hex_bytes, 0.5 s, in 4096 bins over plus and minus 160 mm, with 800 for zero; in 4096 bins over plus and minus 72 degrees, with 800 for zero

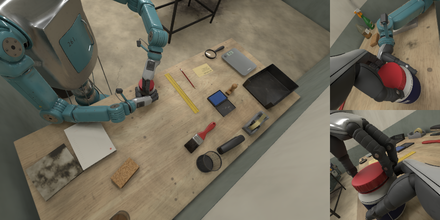R -8 675 455, 10 40 91, 99 -1 -11, 85, tips 16 -8 124, 21 92 125, 4 92 125. L -7 621 458, 1 100 -1, 18 1 98, 68, tips 26 -6 124, 18 -91 125, 1 -87 125. Camera 723, 12 88 45, 99 -13 0

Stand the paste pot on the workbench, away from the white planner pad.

8008008008008008004478008008008008008008008008007CE8117B38028077944608D3A528977D76698277D774D817
